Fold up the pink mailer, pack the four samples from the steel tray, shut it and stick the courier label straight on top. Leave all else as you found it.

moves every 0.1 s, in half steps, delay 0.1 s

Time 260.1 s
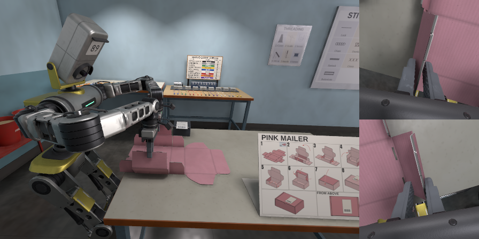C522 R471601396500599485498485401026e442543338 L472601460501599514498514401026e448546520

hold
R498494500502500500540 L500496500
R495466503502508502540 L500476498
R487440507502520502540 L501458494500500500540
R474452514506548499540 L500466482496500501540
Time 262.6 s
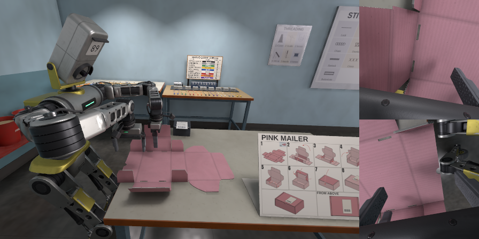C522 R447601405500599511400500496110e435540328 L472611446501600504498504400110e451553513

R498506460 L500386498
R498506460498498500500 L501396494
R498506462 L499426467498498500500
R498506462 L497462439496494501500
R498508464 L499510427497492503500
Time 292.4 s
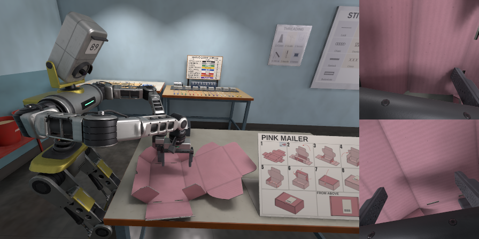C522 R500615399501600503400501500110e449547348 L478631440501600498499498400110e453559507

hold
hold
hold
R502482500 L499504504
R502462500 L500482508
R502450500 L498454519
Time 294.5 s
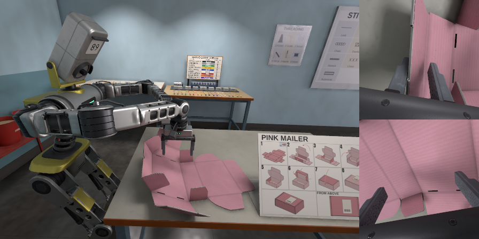C522 R501600399501600503400501500110e448540348 L484610446502597476511475404016e447553522

hold
L500502500500500500495
L500502500500500500495
hold
L500500500
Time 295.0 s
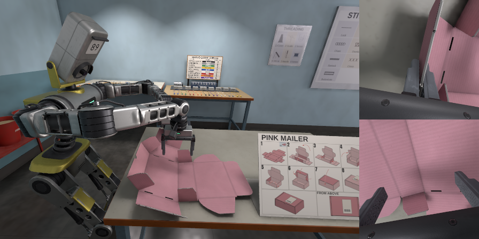C522 R501600399501600503400501500110e448540348 L484610446502597475511475404003e447553522

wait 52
R498498500 L498498500
L496498501
hold
hold
hold
R502500500e500510502 L499500515
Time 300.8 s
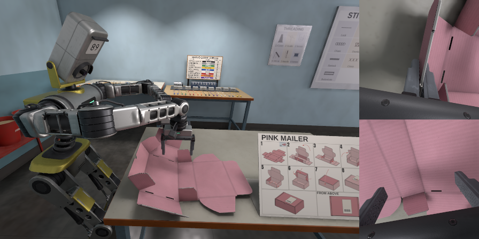C522 R500599399501600503400501500110e447540348 L483610446503597476512475404003e447553523

R506500501e498510502 L496500531
R507500503502500500500 L496500548500502500500
R507498503 L496498558
R508500500502502500500 L493500565502502500500
R508498500 L494502569
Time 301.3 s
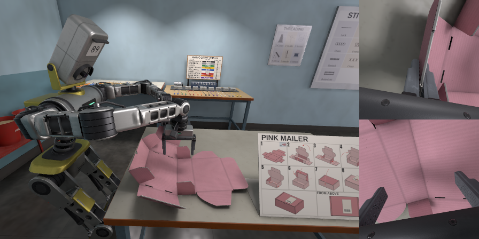C522 R502599399501600504400501500110e448542349 L482610455502597475510475404003e442554530

R508498500502500502500 L494502569500502500500
R508500500 L494502569
R507500503502500500500 L493500565500502500500
R507498503 L494500560
R508498500 L496500550502502502500
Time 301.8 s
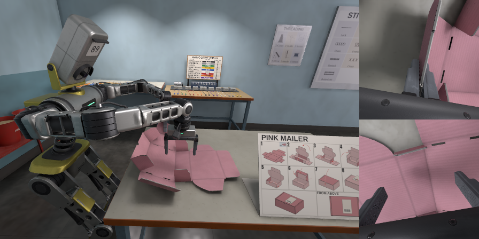C522 R504599399500600506400500501110e448542350 L481610474502597475508475404003e432555542

R508500500 L497500535
R504500501502500500500 L500502518
L499502506
R500500498
L500500500
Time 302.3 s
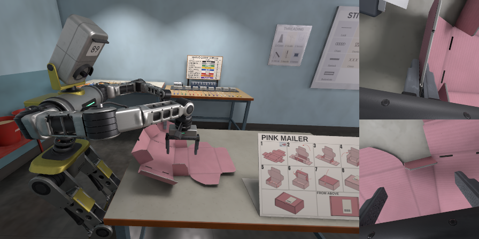C522 R505599400501600507400501501110e449542351 L480610482501597475507475403003e427556546

L500498500500500500537
L500490502
L501476506
L501448514e491476506
L498420521
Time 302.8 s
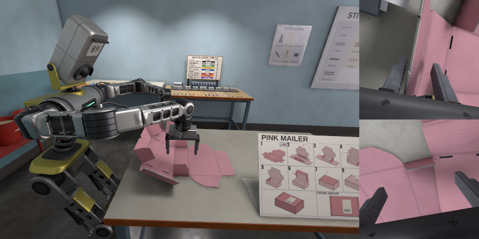C522 R505599400501600507400501501110e449542351 L480608482501597475507475403040e427555546

L497404523
L498404519502500500520
L499418486506500501500
L499442449511504502500
L499472420518508500500e557462441
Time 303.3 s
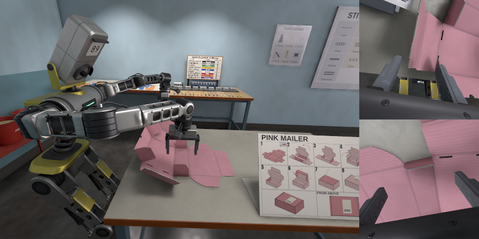C522 R505599400501600507400501501110e449542351 L479584486502597477508477403060e427546546

L498498406525510501530e565464423
L498512402527510500500e567470410
L500520402523508501500
L498534406514506499500
L497550411
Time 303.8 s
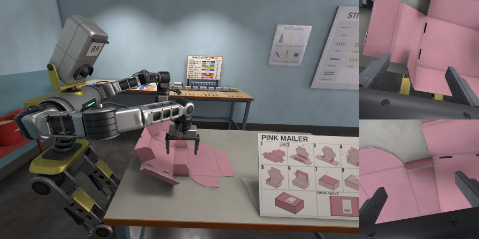C522 R505599400501600507400501501110e449542351 L479583461500600498500498400090e443538524

L497560421
L498570433
L499584457
L498598480
L499606494e507546494
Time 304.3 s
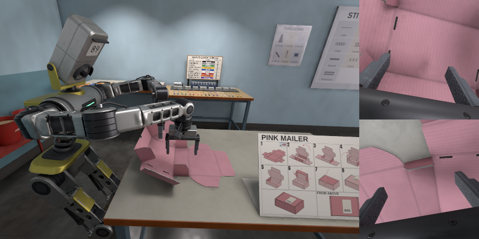C522 R505599399501600507400501501110e449542351 L479601442500600500498500400090e452545509

L497602497e505544495
L498584498e505540493
L500564500
L500546500
L500534500
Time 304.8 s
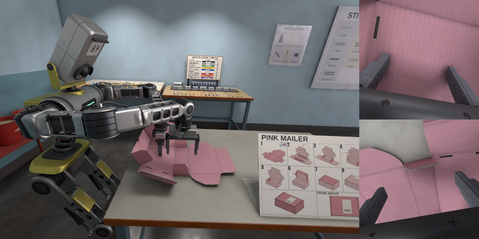C522 R505599400501600507400501501110e449542351 L478625441500600500498500400090e453556507

L500522500
L500516500
L500514500
L500516500
L500520500
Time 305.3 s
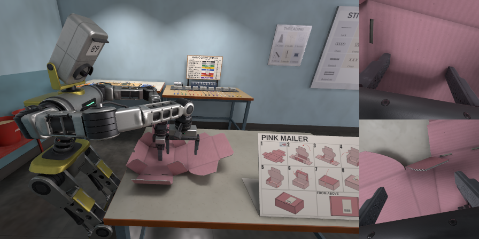C522 R505599400501600507400501501110e449542351 L478631441500600500498500400090e453559507

L500526500
hold
hold
R500534498498500502500
R493566495497500503500
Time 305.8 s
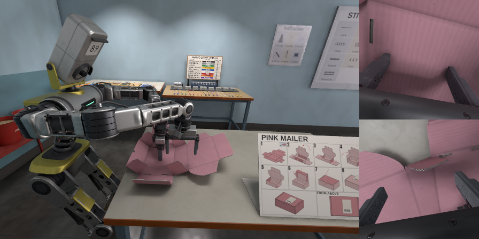C522 R505599400501600507400501501110e449542351 L478631441501600500498500400090e453559506

R478578494494500501500
R469570498496500501500
R471550500
R482530500
R484514501499500506500
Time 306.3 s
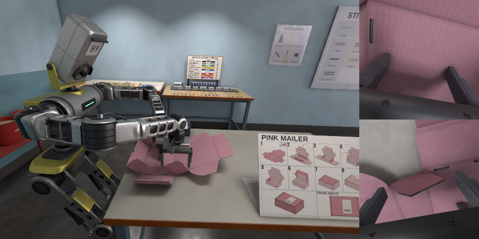C522 R498616399500600504400500501110e448549347 L478631441501600500498500400090e453560506

R484502501499500513500
R482488500501500514500
R477482499501500512500
R473482500500500510500
R471482500501500512500
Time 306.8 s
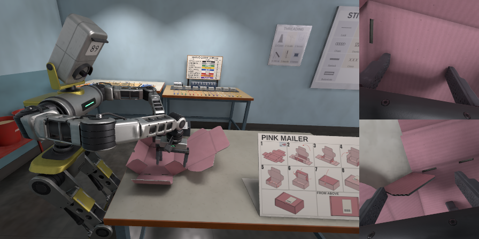C522 R493614399491600503400491501110e448549347 L478631441501600500498500400090e453559506

R469484500501500512500
R467486499499500513500
R463488500501500514500
R461490498501500514500
R457494499502500512500
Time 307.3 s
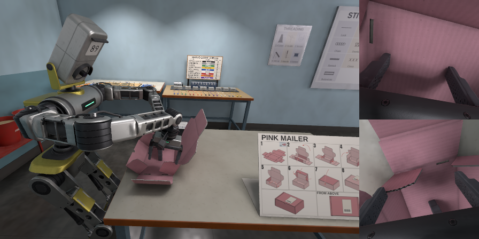C522 R483609399481598504402481501110e446547344 L478631441501600500498500400090e453560506

R455498499504500507500e487494478
R457506499505502505500e484498473
R457514499503500505500e487500478
R459516499e490506482
R465514497e490504484
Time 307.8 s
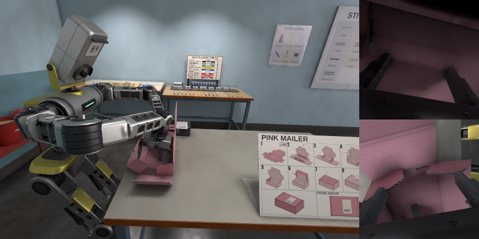C522 R471609399477597507403477501110e443546338 L478631441501600500498500400090e453560507

R475518499501498496500
R489520498499498488500
R508514500499500486500
R524508499499500486500
R536508498501502485500
